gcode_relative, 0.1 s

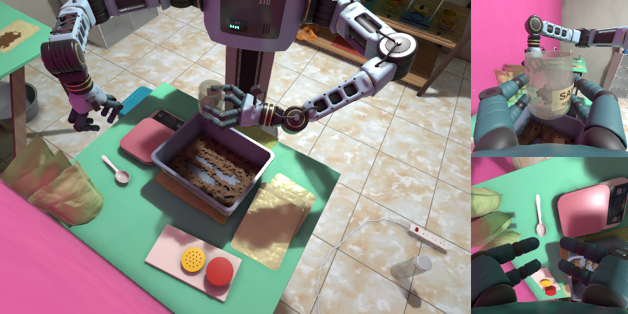R 515 -366 198, 5 6 -100, -79 61 0, 24, tips 19 -20 109, 19 20 109, -19 20 109, -19 -20 109. L 456 -59 288, -8 -100 0, -100 8 0, 56, tips 19 36 131, 19 -37 131, -19 -38 131, -19 37 131. Base. Camera 965 55 828, -55 -4 -84, -15 99 5

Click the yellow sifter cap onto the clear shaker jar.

T1 G91 G1 X-5.4 Y21.8 Z5.4 A-0.6 B0.4 C-1.4 S24.0
T2 G91 G1 X0.0 Y0.0 Z0.0 A0.0 B0.0 C0.0 S41.6
